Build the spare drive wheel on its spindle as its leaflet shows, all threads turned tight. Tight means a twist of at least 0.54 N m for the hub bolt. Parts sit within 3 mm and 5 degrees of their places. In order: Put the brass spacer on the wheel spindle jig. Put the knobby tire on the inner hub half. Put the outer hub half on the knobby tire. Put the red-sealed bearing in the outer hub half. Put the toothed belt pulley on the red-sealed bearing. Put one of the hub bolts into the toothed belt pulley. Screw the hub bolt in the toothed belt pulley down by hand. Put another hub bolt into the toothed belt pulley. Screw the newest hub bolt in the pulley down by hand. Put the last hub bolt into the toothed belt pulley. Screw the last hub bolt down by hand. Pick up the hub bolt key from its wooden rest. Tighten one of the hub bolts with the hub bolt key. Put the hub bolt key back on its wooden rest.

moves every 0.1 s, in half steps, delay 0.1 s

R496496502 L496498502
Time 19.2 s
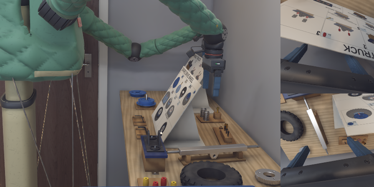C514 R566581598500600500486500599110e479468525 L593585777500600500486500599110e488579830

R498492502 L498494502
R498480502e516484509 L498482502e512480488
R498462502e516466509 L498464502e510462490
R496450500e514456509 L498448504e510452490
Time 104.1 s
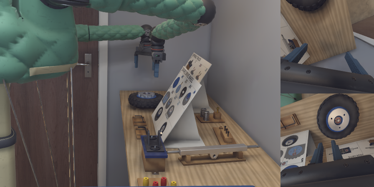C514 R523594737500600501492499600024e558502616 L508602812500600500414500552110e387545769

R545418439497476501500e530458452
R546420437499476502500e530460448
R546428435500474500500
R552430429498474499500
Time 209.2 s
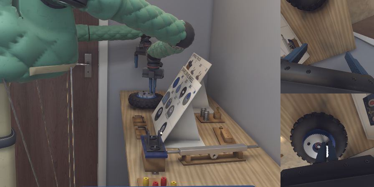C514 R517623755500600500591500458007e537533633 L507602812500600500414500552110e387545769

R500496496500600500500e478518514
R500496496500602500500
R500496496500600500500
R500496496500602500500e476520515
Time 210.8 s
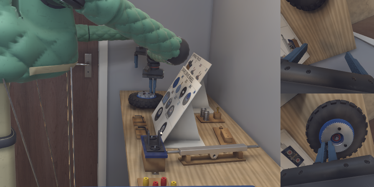C514 R518623755500600500407500538007e532548629 L508602812500600500415500552110e387545769

R497496497500602500500e471520516
R497496497500600500500
R497496497500602500500
R497496497500600500500e468520517
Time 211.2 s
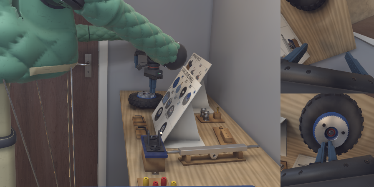C514 R518623755500600499461500592007e529554628 L508602812500600500414500552110e387545769

R498496499501600498500
R498496499501600498500
R497496497502602501500e468520517
R497496497502602501500
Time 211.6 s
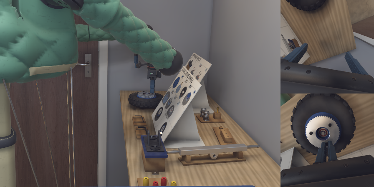C514 R518623755500600500536500593007e525559627 L507602812500600500414500552110e387545769

R497496497500594500510
R497496497500558500508
hold
hold
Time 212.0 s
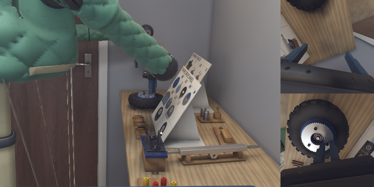C514 R517623755500600499580500560016e521563627 L507602812500600500414500552110e387545769

R499496497500492500500
R501496498500458500500e500478520
R499496497502420501500
R501496498500400500500
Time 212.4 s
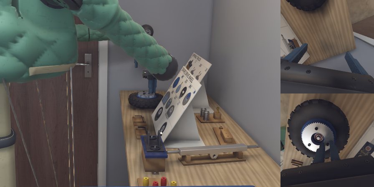C514 R517623755500600500565500576015e524561627 L508602812500600500415500552110e387545769

R499496497500398500500e507464523
R500494496500400500500
R500496496499400502500
R499496497499398502500e498470523
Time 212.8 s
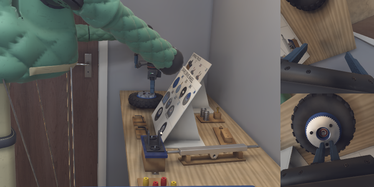C514 R517623755500600500493500600015e528555628 L507602812500600500414500552110e387545769

R499496497500400500500
R502496496500398500500
R499496497499400502500e496472523
R499494497500398500500
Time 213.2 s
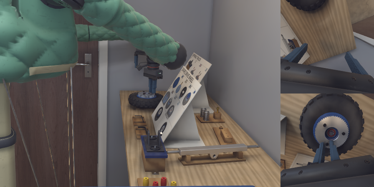C514 R517624755500600500426500567015e531549629 L507602812500600500414500552110e387545769

R499494497500400500500
R497498497499400502500
R499494497500398500500e492478523
R500496496500398500500
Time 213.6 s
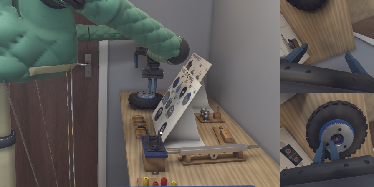C514 R517623755500600500400500496015e533544630 L507602812500600500414500552110e387545769

R499496497500402500500
R499496497500400500500e488484523
R499494497500400500500
R500496496499400502500e488484523
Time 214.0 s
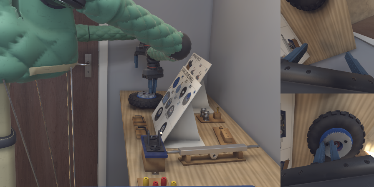C514 R518623755500600500431500427015e535540631 L508602812500600500414500552110e387545769

R499496497500400500500
R499494497500400500500
R497496497500398500500e484492521
R500496496502398501500
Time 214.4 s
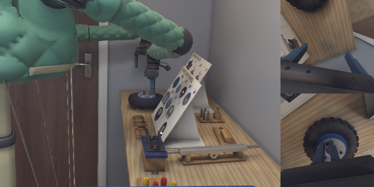C514 R517623755500600499501499400015e536536632 L508602812500600500414500552110e387545769

R499496497502400501500e486490522
R500498496500400500500
R499494497500408500500
R499496497500444500500
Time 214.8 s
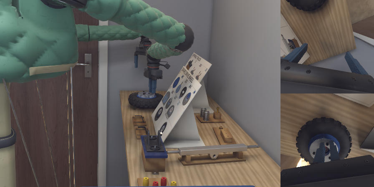C514 R517623755500600500570500429015e537533633 L507602812500600500414500552110e387545769

R499496497500480500500
hold
R500496496500502500485
hold
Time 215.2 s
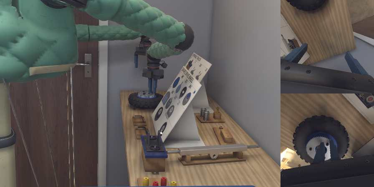C514 R517623755500600500581500442015e537533633 L507602812500600500414500552110e387545769

hold
R499496497
hold
hold
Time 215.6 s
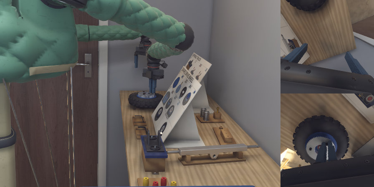C514 R517623755500600500581500441006e536533633 L507602812500600500414500552110e387545769

R499496497500542500500e479510517
R499496497500584500500
R499496497501598498500e478518514
R499496497501600498500
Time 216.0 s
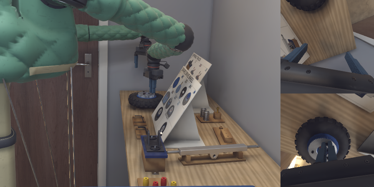C514 R518623755500600500550500414006e536535632 L508602812500600500414500552110e387545769

R499496497500600500500
R499496497500600500500e476520514
R499496497502600501500
R499496497500600500500
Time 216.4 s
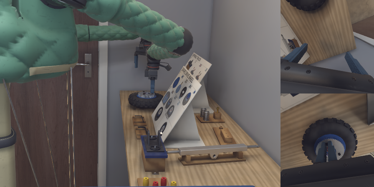C514 R518623755500600500475500403006e535538631 L507602812500600500414500552110e387545769

R499496497500598500500e476518515
R497496497500600500500
R499496497500600500500
R499496497500600500500e475520513
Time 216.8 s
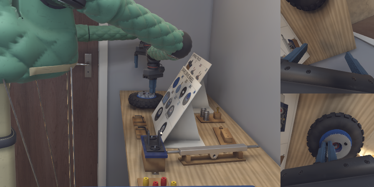C514 R518623755500600500415500447006e534542630 L508602812500600500414500552110e387545769

R497496497500602500500
R497496497500600500500
R497496497500600500500e473520512
R497496497502600501500
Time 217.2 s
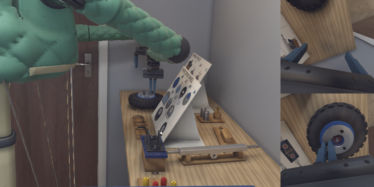C514 R518623755500600499402500521006e532547629 L508602812500600500414500552110e387545769

R497496497501598498500
R497496497500600500500e471522516
R497496497502600501500
R499496497500600500500
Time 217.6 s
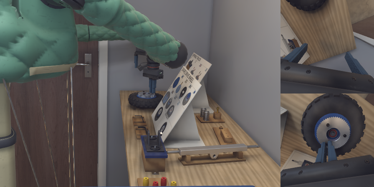C514 R518623755500600500445500583006e530552628 L507602812500600500415500552110e387545769

R499496497500600500500e468518517
R496496498502602501500
R497496497502598501500
R497496497500600500500e468520517
